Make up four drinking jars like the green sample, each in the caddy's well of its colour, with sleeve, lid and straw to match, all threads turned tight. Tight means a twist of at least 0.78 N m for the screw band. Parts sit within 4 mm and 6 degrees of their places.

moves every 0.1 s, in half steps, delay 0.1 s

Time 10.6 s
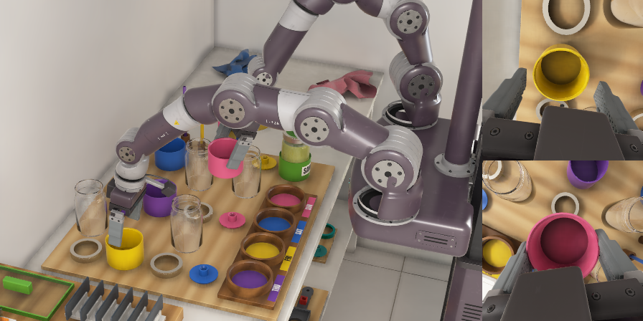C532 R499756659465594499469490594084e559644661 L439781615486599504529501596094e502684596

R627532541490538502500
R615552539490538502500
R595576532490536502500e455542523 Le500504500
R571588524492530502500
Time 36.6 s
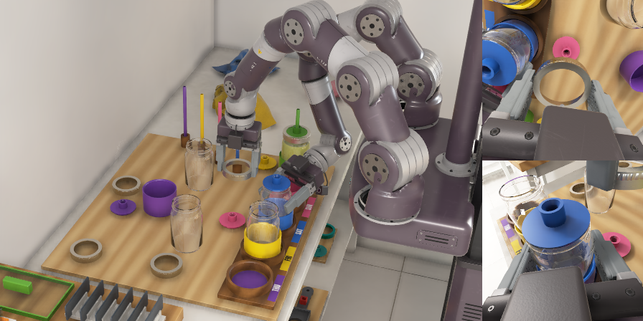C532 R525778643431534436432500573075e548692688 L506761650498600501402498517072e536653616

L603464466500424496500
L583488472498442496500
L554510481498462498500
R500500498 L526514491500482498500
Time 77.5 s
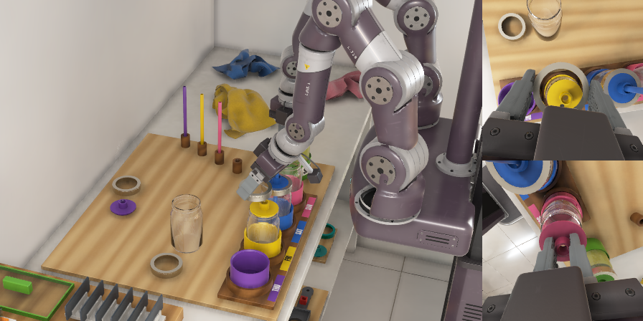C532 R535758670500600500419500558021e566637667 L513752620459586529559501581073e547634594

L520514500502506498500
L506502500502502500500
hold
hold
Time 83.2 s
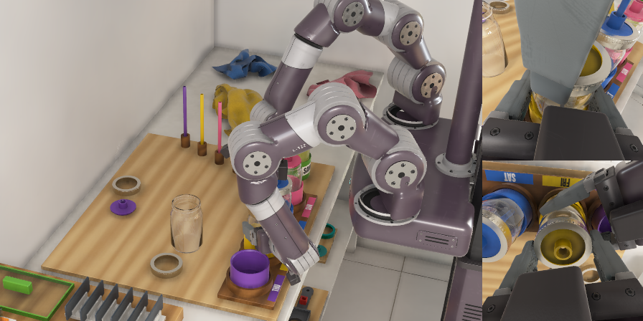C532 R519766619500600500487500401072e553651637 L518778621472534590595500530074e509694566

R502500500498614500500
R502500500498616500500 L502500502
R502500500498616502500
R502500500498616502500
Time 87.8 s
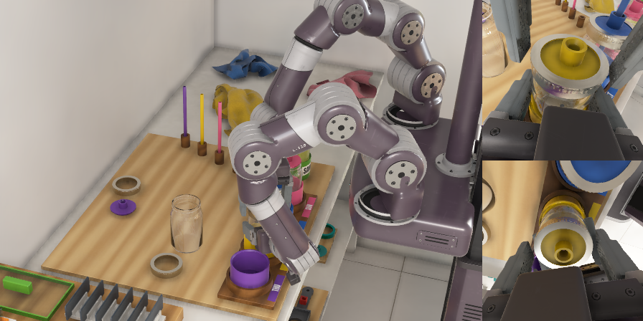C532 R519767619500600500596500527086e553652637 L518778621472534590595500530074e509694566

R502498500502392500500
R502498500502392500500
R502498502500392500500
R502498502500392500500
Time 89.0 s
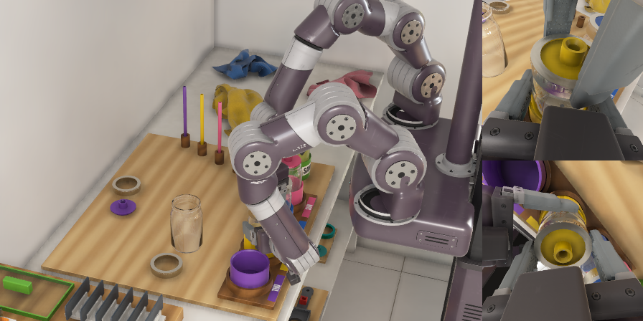C532 R519767619500600500433500574072e554652637 L518778621472534590595500530074e509694566

R502498500500504500500
R502498500500526500500
R502498502500554500500
R502498502500584500500
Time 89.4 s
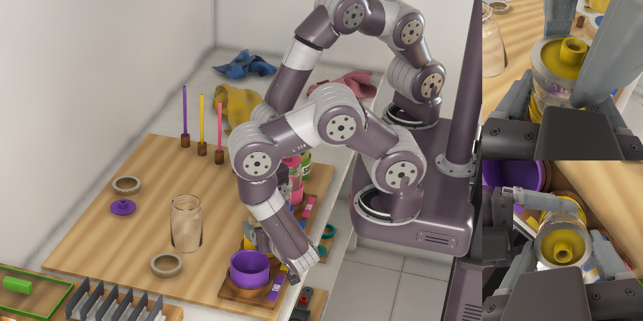C532 R519767619500600500438500578072e554652637 L518778621472534590596500530074e509694566

R502498502498604500500
R502498500498612500500
R504498500498612500500
R504498500498614500500
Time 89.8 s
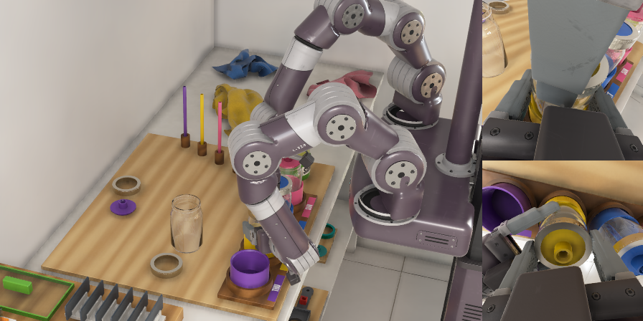C532 R519767619500600500501500600072e554652637 L518778621472534590596500529074e509694566

R502500500498614500500
R502500500498614500500
R502500500498612502500
R502500500498612502500
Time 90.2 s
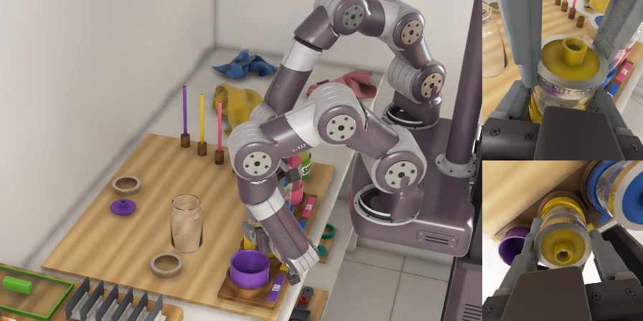C532 R519767619501600501574499567072e553652637 L518778621472534590596500530074e509694566

R502500498498612502500
R502500498498602502500
R502500500498590502500
R500500500498572502500
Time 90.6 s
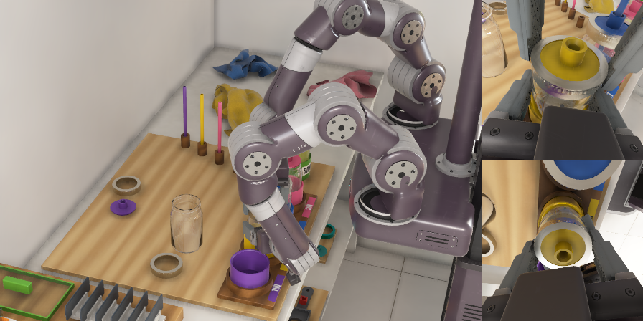C532 R519767619501600501600499496073e553652637 L518778621473534590596500529074e509694566

R502500502498558502500
R502498502500536502500
hold
R502498500
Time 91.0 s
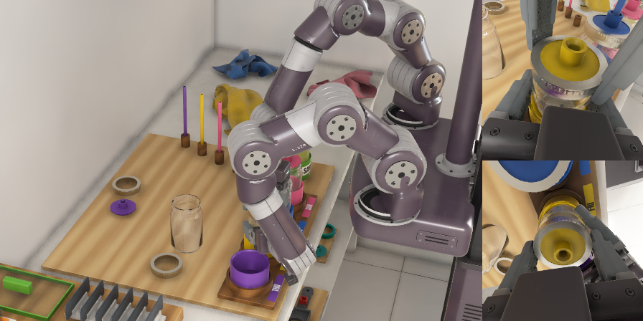C532 R519768619500600500592500460073e554652637 L518778621475534591596500526074e509693566

hold
R502498500498506502513 L500500502500492500516
hold
R502498502500506500500
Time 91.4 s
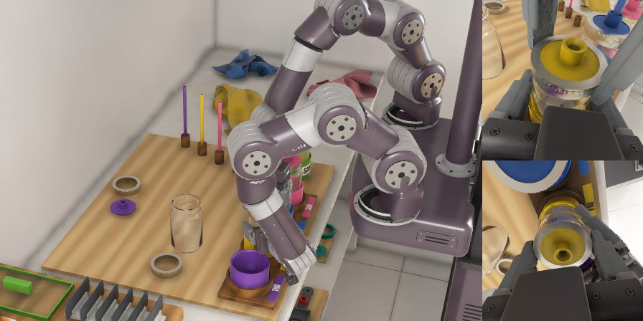C532 R519768619500600500591500459085e554652637 L518778621474534590596500527088e509693566

hold
R502496502 L502498496
R502480500 L506492484
R502460502500498502500 L513486468
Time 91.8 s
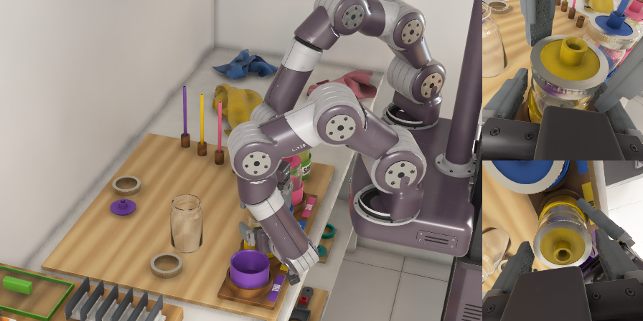C532 R519767619500600500590500457086e554652637 L518778621472534590596500530090e509694566

R494440510498492504500 L519478446
R480434520498484506500 L521470436
R453456537498474512500 L515450456
R429484554498464518504 L506430484
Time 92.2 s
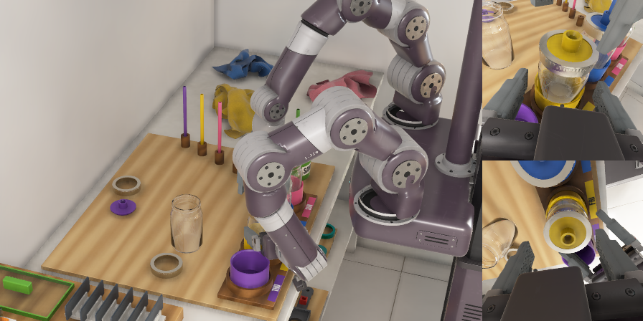C532 R517757620497600499593502462086e558646641 L521774611472534590595500530090e514690550

R418504566500460520500 L494406498494500504500
R416510568501462522500 L480398494488498508500
R418514566505462522500 L451434473472492513500
R418514564509460522500 L419482452458482517500
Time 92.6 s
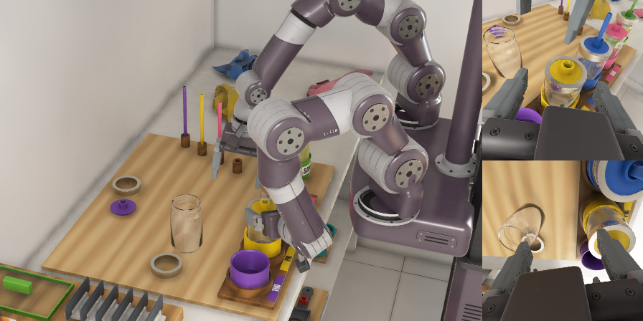C532 R500756632485599495598514488090e554647648 L519756608470538588595504531090e520668549

R418514564511460524500 L397508438452474517500
R416514568513460524500 L388510429452468515500
R418514568517460522500 L386500425456464513500
R418514568519460522500 L386486425460458511500
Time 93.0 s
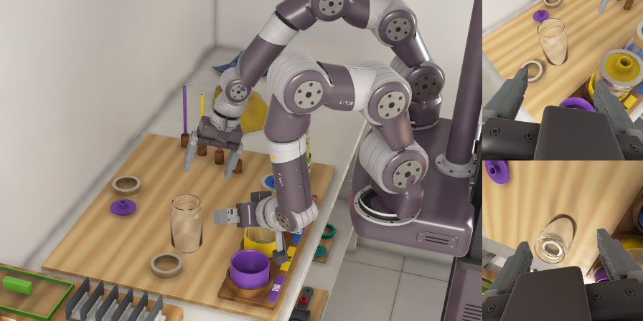C532 R483759646471596495594529518090e547653655 L500756596452559565587526541090e527653557

R418514566521458523500 L386472423466452511500
R418512568525458523500 L384458425472446509500
R418512568527458523500 L383444435482436506500
R418514568530458521500 L389440455492432500500
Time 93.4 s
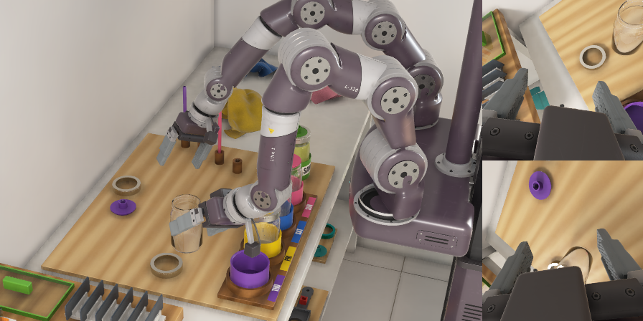C532 R466762659458591499579537549090e540661662 L475752580432567531569544558090e532646565

R418518568532460521500 L420474516498454482500
R422520564534462521500 L454516573501482466500
R437520555530468517500 L484536590499502464500
R453520541524474513500 L506536578495514468500
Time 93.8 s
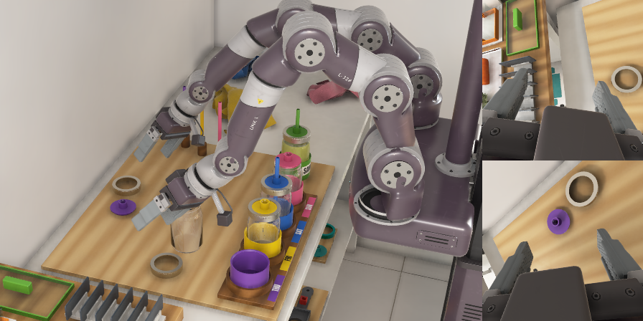C532 R448766673446584503555533577090e533672668 L458747581435575506552540576090e531643576

R463518533522478511500 L516534566495518472500
R469518527520480508500 L515530560495518474500
R477516521514486506500 L511520548496514480500
R484516516510492506500 L511516538496510486500
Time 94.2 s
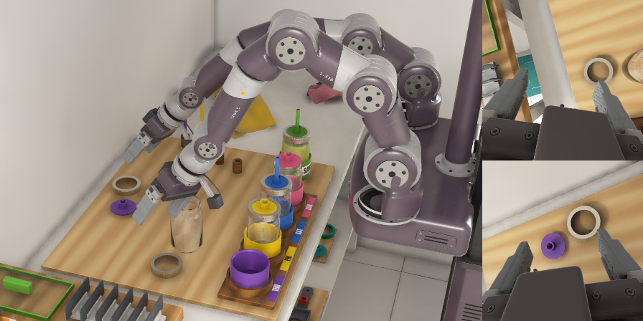C532 R439770680439579506539523589090e530681671 L459755595453588509567529568090e525646583

R490514510508494504500 L515512534498508490500
R492512508508492502500 L515510528496506490500
R492508510508492504500 L511508522496506490500
R492512510508494504500 L509508522496508490500
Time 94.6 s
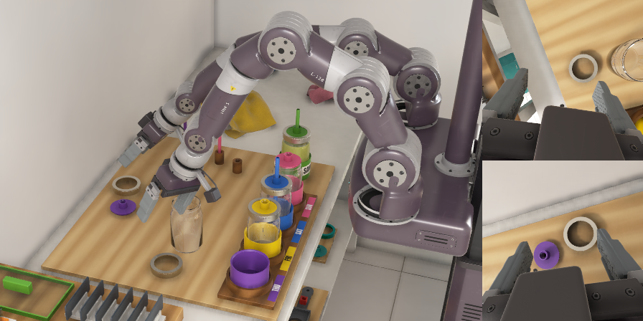C532 R436773683437577508533518593090e528687672 L461758602462592509574524563090e523648587

R490512510506494502500 L511508524496508490500
R490512510506494502500 L511508526496508490500
R492510510508494504500 L511508526498508490500
R490512510510492504500 L515510530496508488500
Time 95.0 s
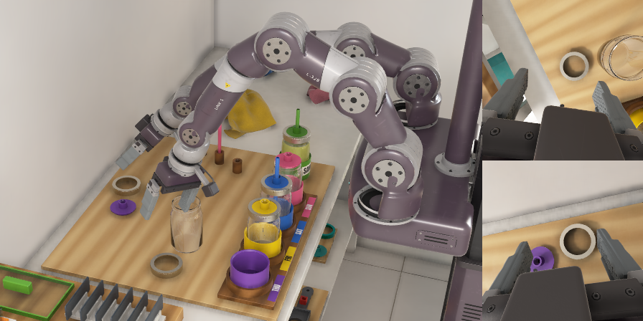C532 R434776685435576508528514595090e527691673 L463760607470595508579520558090e522650590

R486536512514488504500 L529516559493518476500
R480558518518484506500 L548524593487530464500
R486564516516484506500 L548520597485530464500
R494548510512490504500 L538510577487524474500
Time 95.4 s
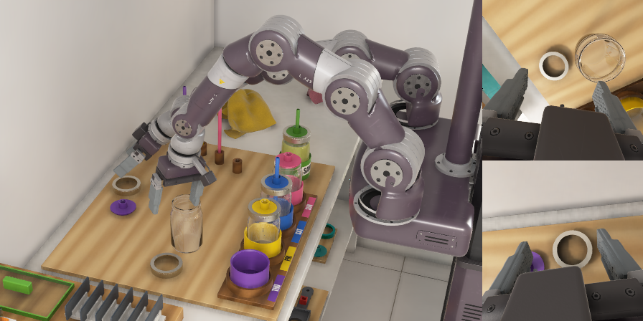C532 R430783687432573510519505598090e526702674 L469764619487599505588509546090e519655598

R502524502 L523502543494514486500
R504506496502498502500
hold
hold
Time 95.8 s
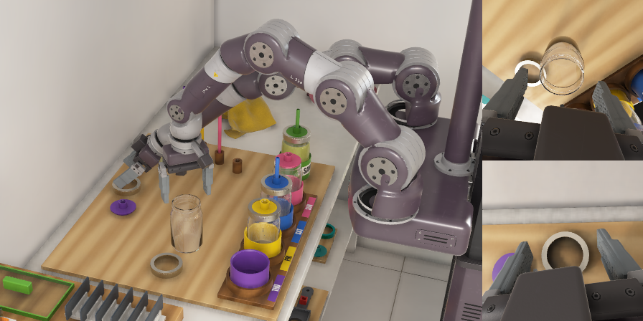C532 R429790689430571510514500599090e526710674 L474765630500600500593500536090e518659605

hold
hold
hold
R502496498
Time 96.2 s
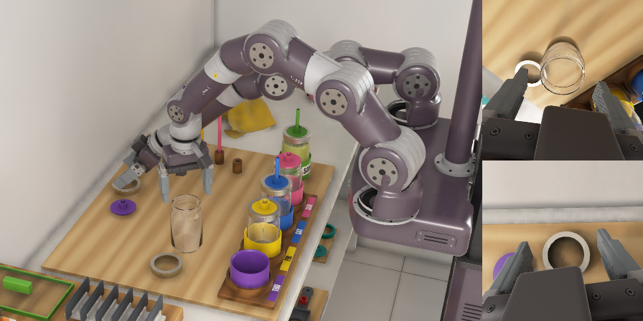C532 R429790689430571510514500599090e526710674 L473765629500600500593500536090e518659605

hold
hold
hold
R504502498 L502510500
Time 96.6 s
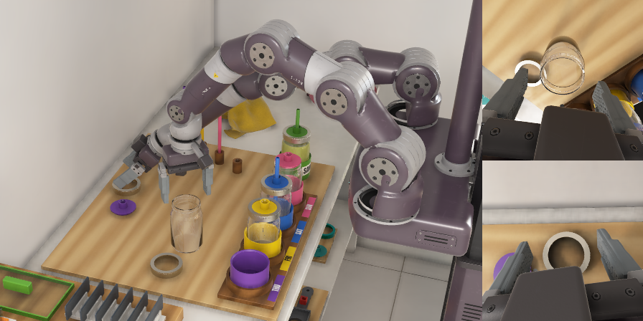C532 R429790688430571510514500599090e526710674 L473765629500600500593500536090e518659605

R506506498 L502526498
R506516498 L502548498
R504524498 L502560498
R502526498 L502560500
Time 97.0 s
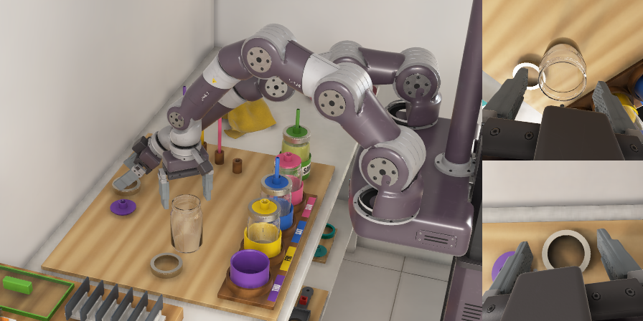C532 R429792688430571510514500599090e526711674 L473771629500600500593500536090e516663606

R502522498 L502550500
R504514500 L502532500
R504506500500502500470 L502518498500500500476
L502508498
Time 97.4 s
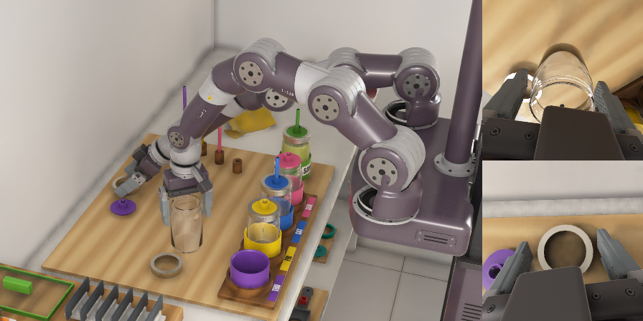C532 R429797688430571510514500599090e527717674 L473782629500600500593500536090e513670607

R502498498500500500500
hold
R506494498 L500496500
R518472496502498500500 L500484500
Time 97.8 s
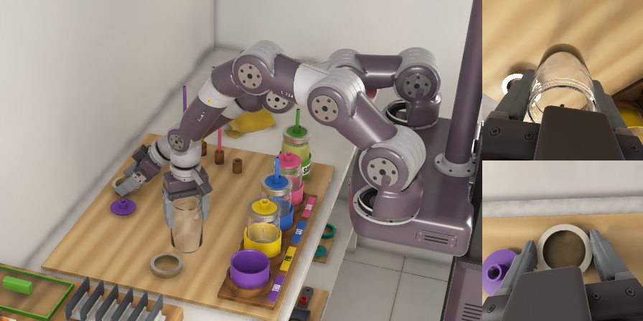C532 R429797688430571510515500599072e527718674 L474783629501600500593500536074e513672608

R536448493504494498500 L502466500500500502490
R572432486508490494500 L510448494
R610434481512486490500 L518440484500498500500
R629438477516482488500 L533442469500496500500
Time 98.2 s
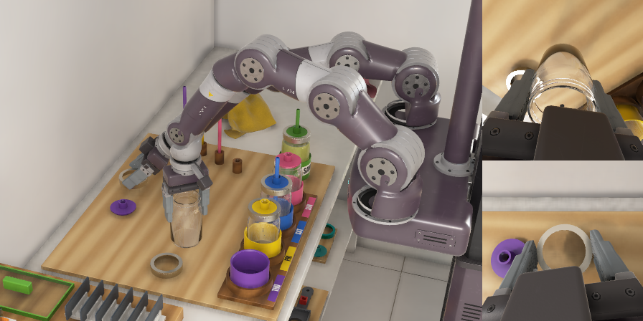C532 R437789687431571510511497599072e527700674 L474777629500600500593500536074e515667607

R633444477516480488500 L547452455500496500500
R631448477514480488500 L555464447500494500500
R633448477514480488500e548400493 L557468445500494498500e518472482
R633446477510480490500 L559472443498492498500
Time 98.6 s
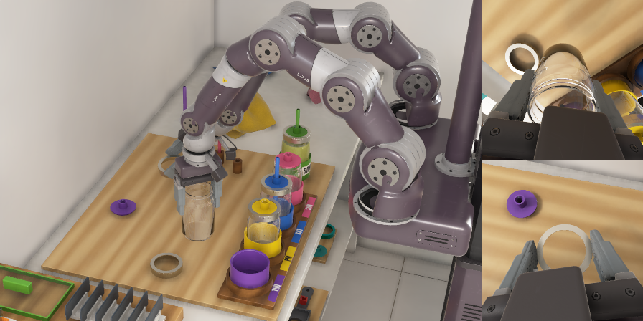C532 R463777683434575509497485599072e536674673 L482768621499600500592501539074e521655601

R631446477504478492500 L559474441500492500500
R631448475494476494500 L561474441500492500500
R631448473486476496500 L559474443498490500500
R633448471482480500500 L559476443498490500500
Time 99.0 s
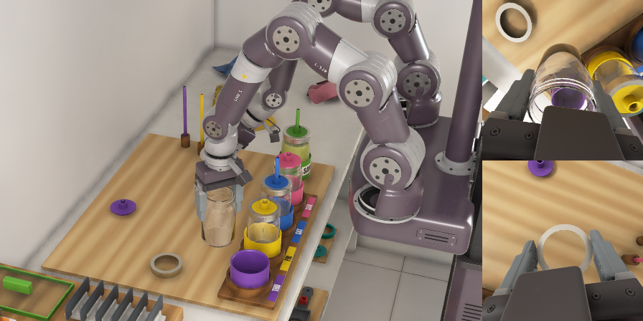C532 R491766678437578502481482597072e549655673 L494762609500600501590500544074e528645594

R633446471480482504500 L559478443500488498500
R633448471480486506500 L555486447500488498500
R625454475482492508500 L545496455498490500500
R598480480484496508500 L531510469498492500500
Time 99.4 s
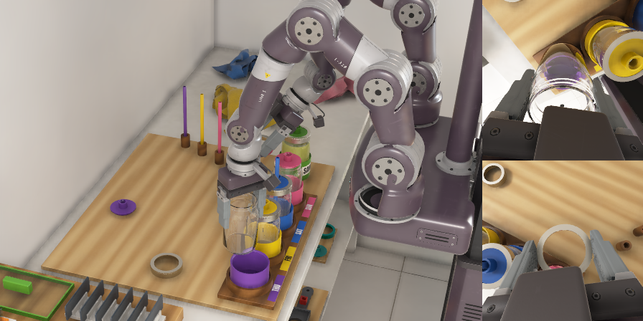C532 R518755672436576484469494595072e565643678 L506758597500600501586500551074e536639587

R566506486488500508500e523518527 L518516482
R532512493e512520512 L506512494e492508500
L502502498
hold
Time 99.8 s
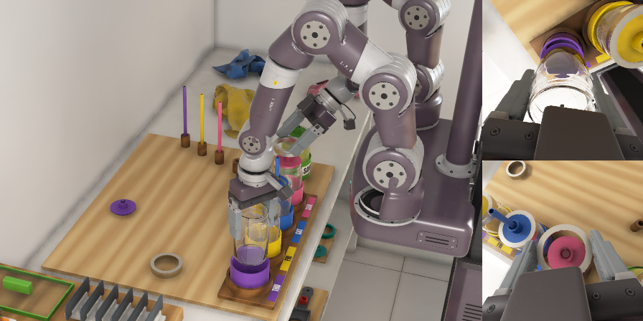C532 R533754669433571478469500595072e573644682 L511761593500600500584500554074e537639585

hold
hold
hold
R502506500 L502510498
R502514500 L502526498
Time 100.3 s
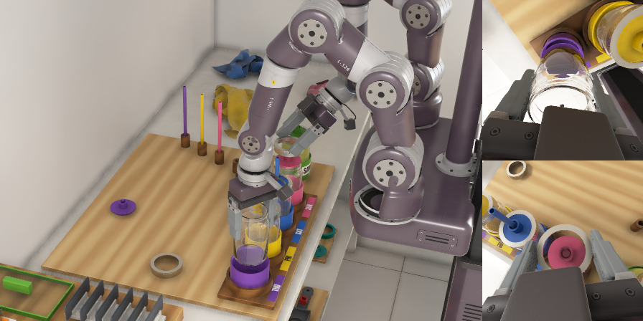C532 R533754669433571478469500595072e573644682 L510761593500600500584500554074e536639585

R502526498 L502546498
R500534500 L500558500
R502534500 L502558500
R502528500 L502548500
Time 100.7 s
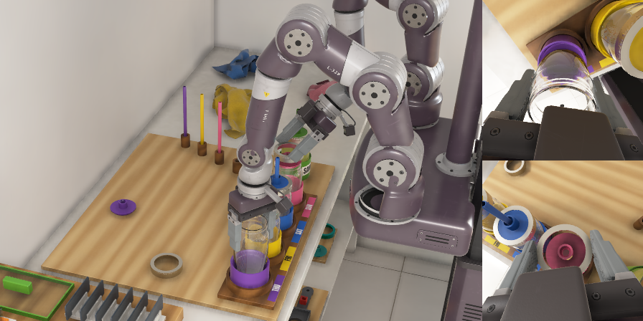C532 R532759669433571478469500595072e569649684 L510770593500600500584500554074e529646587

R502518498 L502530498
R502510498500500500514 L504518498500500500514
R504504500
L502500500
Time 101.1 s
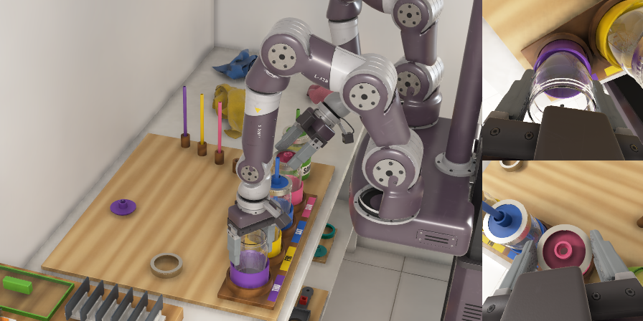C532 R532764669433571478469500595074e566654686 L510779593500600500584500554074e524652589

hold
R500494498 L502494500
R502476498 L502470498
R502458500504498500500 L502440498
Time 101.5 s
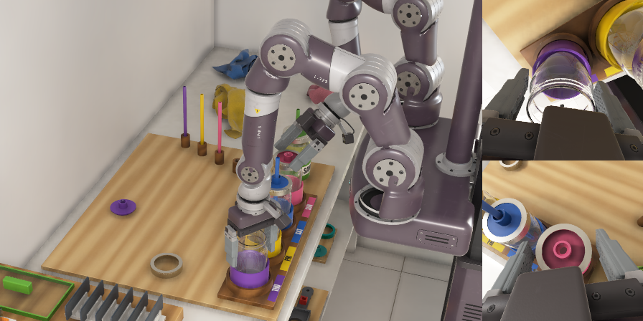C532 R532764669433571478469500595086e565654686 L510778593500600500584500554088e524652589

R500444506520490494500 L500406500502498502500
R498440512538480487500 L494388508502496504500
R491448522554474481500 L463408535506494512500
R481464534562470479500 L429442562508492518460
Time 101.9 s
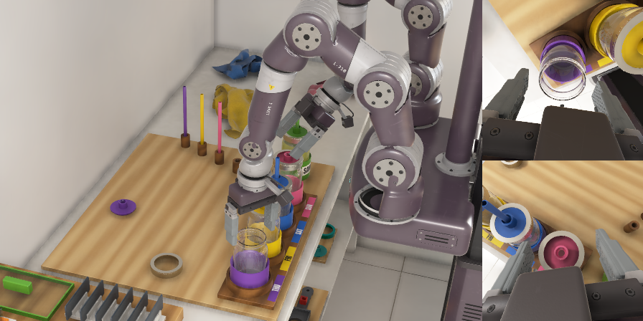C532 R532754671438576483462489592086e575640678 L510761593498600501583501555088e536639585

R473476539560470481500e533476461 L414478576510490518460
R469482543552472483500e509486478 L416504576510492516460
R463484547544472483460e488494496 L416518576512492516500
R449486561536466481460e464498513 L410526582514492518500e473522521
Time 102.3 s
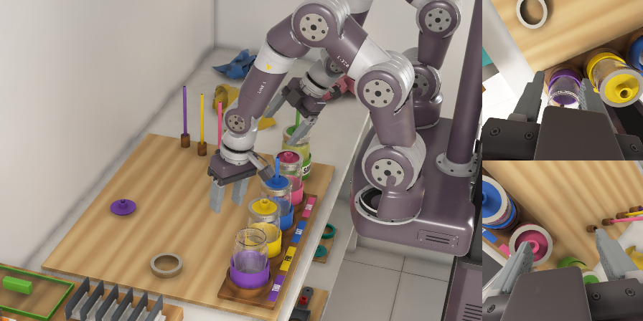C532 R528748678450586505441461571086e582633669 L494755607486599506579508561047e537639590

R438492571528462481472e451508527 L408530582514490518500e453554543
R438498571522464481500e470510519 L414530578514490514500e451550541
R442498569520468484500 L422526572514490514500
R455498557514472488500 L437520559514492512500
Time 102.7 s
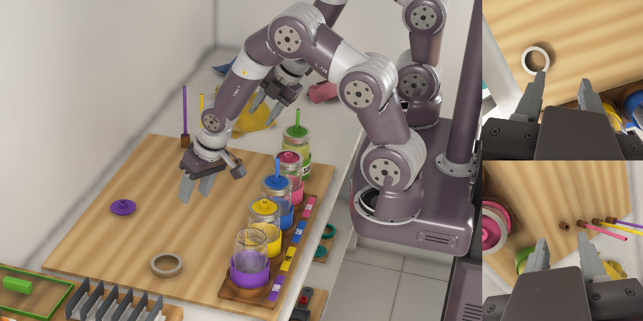C532 R516746691460591513421459544040e574635672 L476761623474596513574511567046e527649598

R469500545510478490500 L453514545512492510500
R475502535508482492500 L461512537510494508500
R475502533510482492500 L461512535508494508500
R473502533510480492500 L459512537508494506500
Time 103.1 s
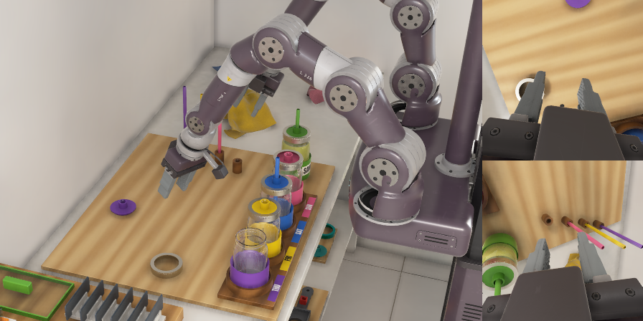C532 R507747700465593513411463526040e568638677 L464765634467593518569510571046e521656603

R459502547510472488500 L443518553512492508500
R442502565512462484500 L420526572516488512500
R432502578518452480500 L406534586520486514500
R430502582523448477500 L404538588522486515500
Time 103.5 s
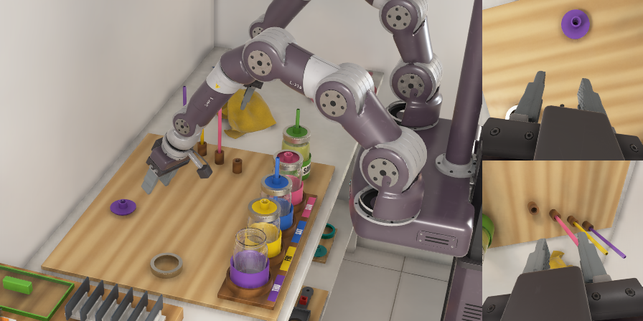C532 R498747710470595513405470504040e560643683 L452769645461589523564509576046e516667608

R434502578525448475500 L412550580522486515500
R440500573525450473500 L424564570522488513500
R453498559521460476500 L451568547516492508500
R465498543514470482500 L473562523510494506500
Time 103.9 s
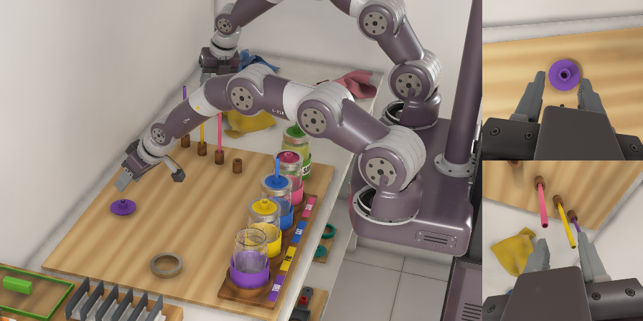C532 R484748727482597518407490465040e548655690 L433780662451582530555502583046e509691615

R481498524508484492500 L492538508
R494496508504494498500 L500514500504500504500
L502500498
hold
